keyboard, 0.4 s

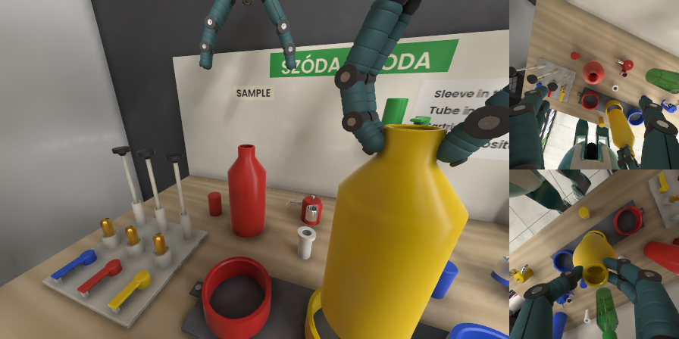R 115 27 132, -1 100 -1, -65 0 76, 26, tips 0 -22 145, 12 21 146, -12 22 146. L -11 -60 367, -1 100 0, 100 1 1, 126, tips 0 75 145, 12 -74 147, -12 -74 147. Base. Camera 300, 0 37 93, 100 0 0

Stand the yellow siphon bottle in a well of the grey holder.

R> f29 w6 x15
